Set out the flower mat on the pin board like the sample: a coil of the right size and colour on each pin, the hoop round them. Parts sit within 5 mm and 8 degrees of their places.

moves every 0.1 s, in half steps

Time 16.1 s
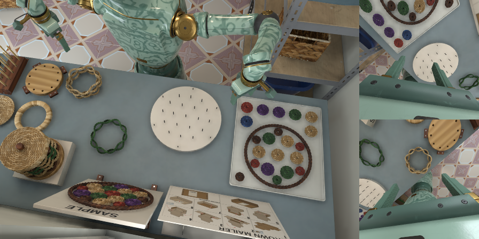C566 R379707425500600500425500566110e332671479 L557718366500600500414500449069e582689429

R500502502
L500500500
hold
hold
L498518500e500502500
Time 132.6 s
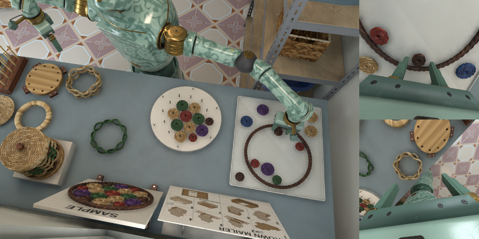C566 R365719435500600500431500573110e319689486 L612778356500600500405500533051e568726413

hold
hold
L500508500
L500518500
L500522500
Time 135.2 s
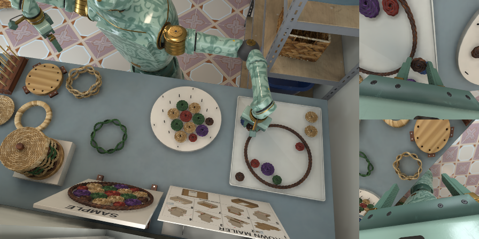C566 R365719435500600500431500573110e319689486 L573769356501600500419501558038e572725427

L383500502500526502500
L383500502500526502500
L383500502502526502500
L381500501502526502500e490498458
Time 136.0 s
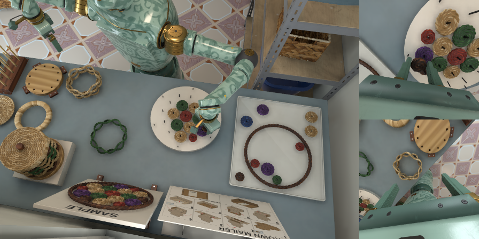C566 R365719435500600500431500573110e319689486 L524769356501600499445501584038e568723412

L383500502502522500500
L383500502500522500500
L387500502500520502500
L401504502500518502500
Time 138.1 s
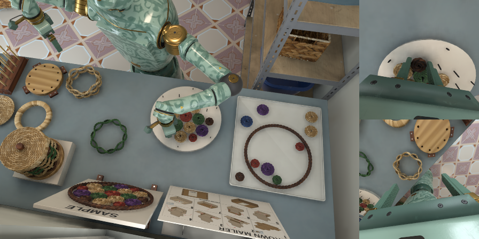C566 R365719435500600500431500573110e319689486 L485777356500600500465500594038e550725385

L500510502e500496500
L500510500
L500510500
L502512502
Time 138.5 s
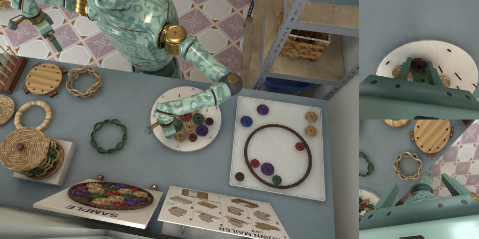C566 R365719435500600500431500573110e319689486 L485780356500600500465500594038e550725385

L502512502
L500508500
L500502500
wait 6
L500498500500500500510
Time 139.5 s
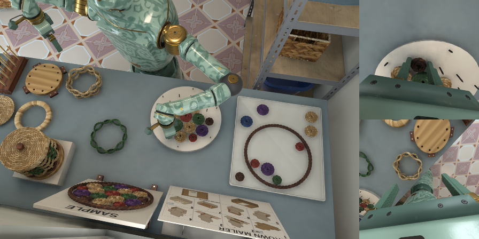C566 R365719435500600500431500573110e319689486 L485781356500600500465500594038e551725385

L500498500500500500506
hold
hold
L500494502
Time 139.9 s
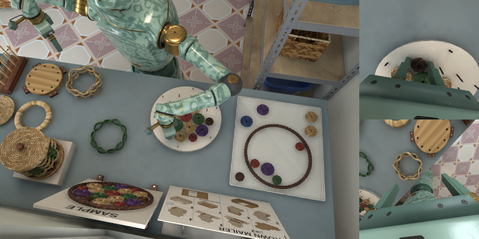C566 R365719435500600500431500573110e319689486 L485781356500600500465500594044e551725385

L500476502
L508456503
L531442508500494500500
L559442514500490500500
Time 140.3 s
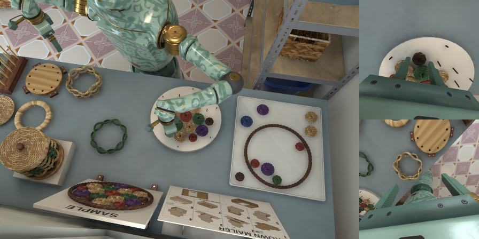C566 R365719435501600500431500573110e319689486 L488773356500600500464500593044e552724387

L584462522500486500500
L599484526500482498500
L607496527500480498500
L609500528502480500500
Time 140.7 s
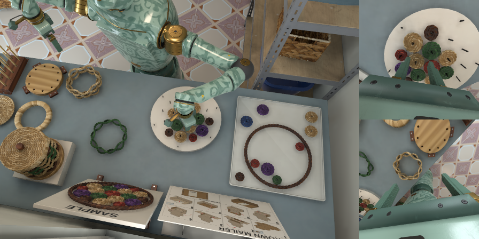C566 R365719435501600500431500573110e319689486 L507768361500600499453501588044e564722404

L609500528502480500500
L609500528500478498525e533508594
L607500527500478498500e527512593
L605500527500478500500e518510585
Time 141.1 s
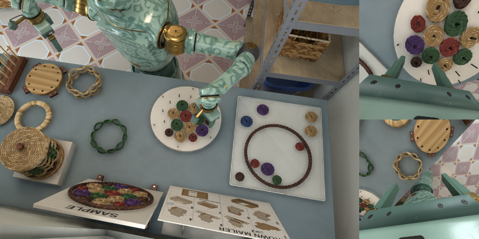C566 R365719435501600500431500573110e319689486 L530768367500600500440500580069e572724424

L607500527500478500500e511508578
L609500528500476498500e508508574
L605500527500476498500e503508563
L605500527500478498500e500508555
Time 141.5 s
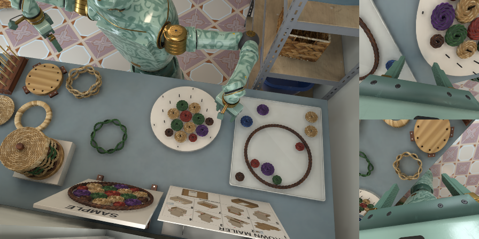C566 R365719435501600500431500573110e319689486 L552768373500600500427500568069e574726440

L605500527500478500500e498510544
L607500527500478500500e497510536
L607500527500480498500e498506530
L605502527500480498500e497512518
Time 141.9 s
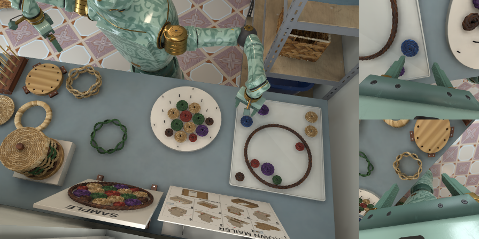C566 R365719435501600500431500573110e319689486 L575768378499600500417500556069e573728449

L603508527500480498500e499514510
L596518524500482498500e497522504
L576534519500486498500
L553544512500490498500
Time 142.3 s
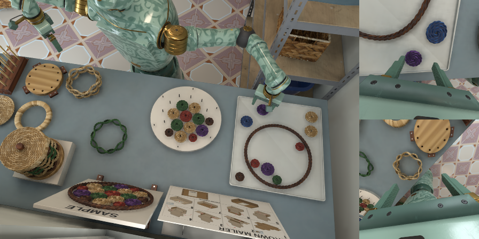C566 R365719435501600500431500573110e319689486 L594772384500600500411500545069e573732450

L528540504500494498500
L510530501500496500500
L502516500
hold
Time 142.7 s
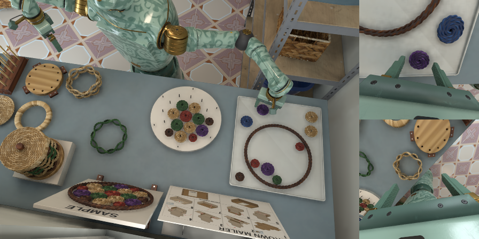C566 R365719435500600500431500573110e319689486 L598779384499600500409499542069e572736450

hold
L498506500
L498514500e498514500
L498520500e496522499
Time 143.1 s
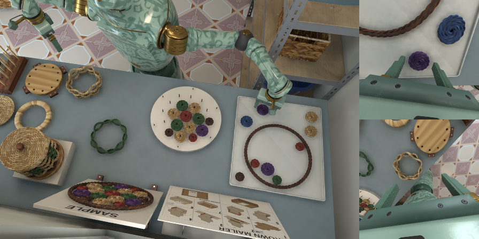C566 R365719435500600500431500573110e319689486 L598780384500600500409500542069e572737450

L500522500
L500516500
L500508500
L500504502
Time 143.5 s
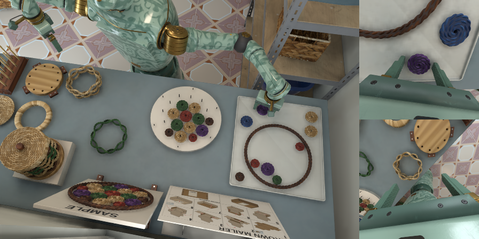C566 R365719435500600500431500573110e319689486 L598784384500600500409500542069e571740450

hold
hold
L500498500500500500480
hold
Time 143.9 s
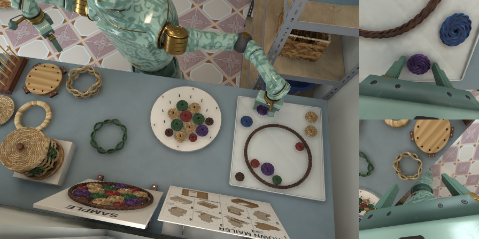C566 R365719435500600500431500573110e319689486 L598784384500600500409500542055e571740450

hold
hold
L500496500500500500494
L500480500
L496460499500502500500
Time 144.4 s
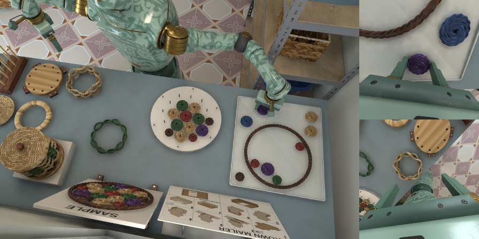C566 R365719435500600500431500573110e319689486 L598783384500600500409500542055e572739450

L481438493500510498500
L462428484500520500500e507458491
L433444472500526500500e506468485
L412470463500528500500e503484478
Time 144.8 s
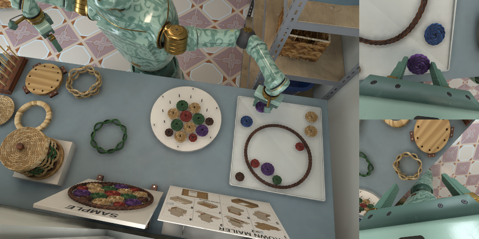C566 R365719435500600500431500573110e319689486 L589770381500600500415500553055e573731449

L400490462500530500500
L394498463500532502500
L394498467500532502500
L395500471500534502500e502498460
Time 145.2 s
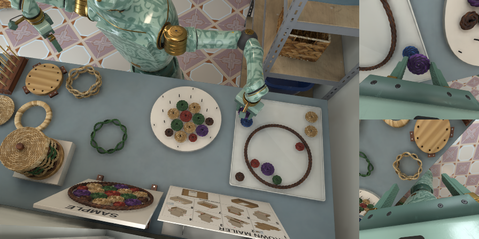C566 R365719435500600500431500573110e319689486 L568768373501600500429501571055e573728443

L391500472500536502500e500500456
L390500476500536502500e497496447
L389500482500534500500e496492445
L389498484500536500500e493490438
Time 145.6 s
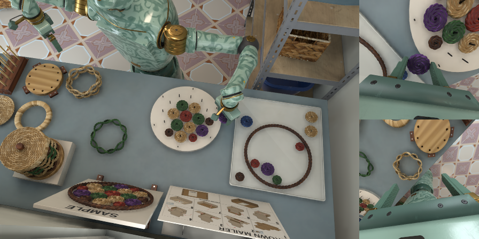C566 R365719435500600500431500573110e319689486 L545769368501600500450500587055e573727432

L391498488500536502500e489490436
L390498490500536502500e486490431
L388498494500534502500e480492424
L387498498500534502500e475494420
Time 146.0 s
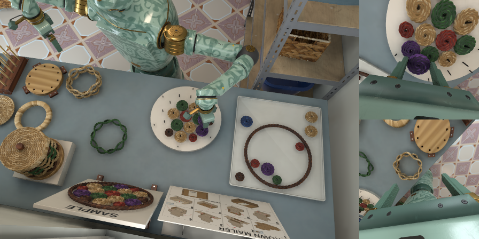C566 R365719435500600500431500573110e319689486 L522769366500600500474500597055e570725417

L389500502500532500500
L390500507500532500500
L389500511500530502500
L395500513500528502500
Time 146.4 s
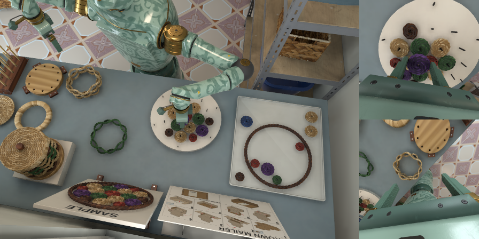C566 R365719435500600500431500573110e319689486 L498769367501600500498500600055e561723399

L405506513500524502500
L422510511500518502500
L446516509500510502500
L471518506500506500500
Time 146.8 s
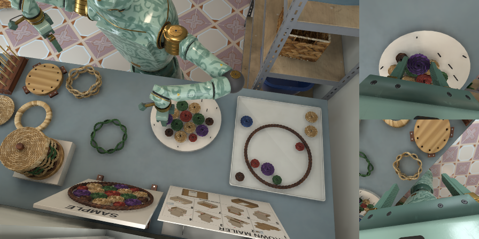C566 R365719435500600500431500573110e319689486 L482771369500600500511500599055e551722386

L487512504
hold
hold
hold
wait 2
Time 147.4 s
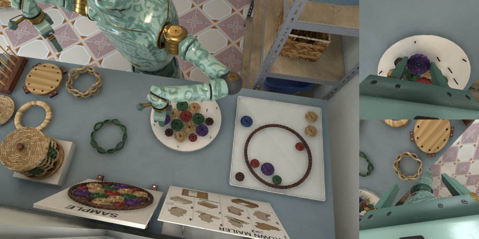C566 R365719435500600500431500573110e319689486 L480773370501600500512500599055e550722385

L500500500
L500502498
L500506500
L500510500
L500510502
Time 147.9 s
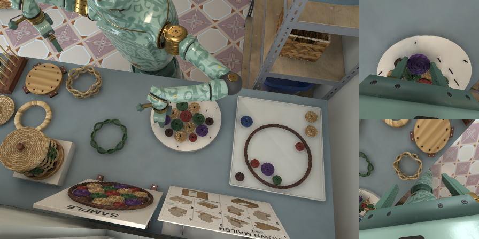C566 R365719435500600500431500573110e319689486 L480774369501600500512500599055e550723384

L500510500
L500512502
L502512500
L502510500
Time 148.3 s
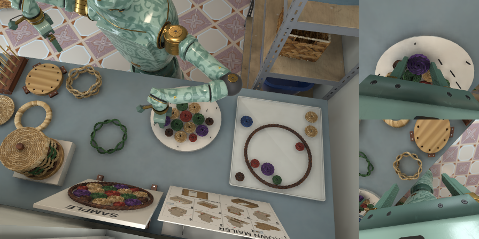C566 R365719435500600500431500573110e319689486 L480777369501600500512500599055e550723385

L502510500
L500512502
L500512502
L500510500
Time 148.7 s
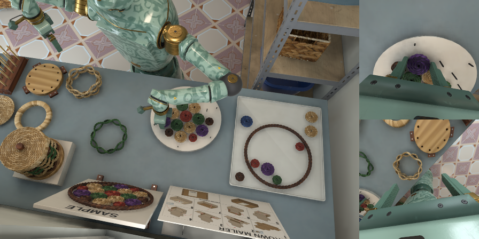C566 R365719435500600500431500573110e319689486 L480779369501600500512500599055e550724385

L500510500
L500508502
hold
hold
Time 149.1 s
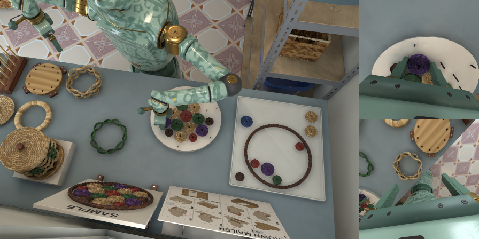C566 R365719435500600500431500573110e319689486 L480781369500600500512500599055e550725385

L502502500500500500510
L502502500500500500507
L500500500
hold
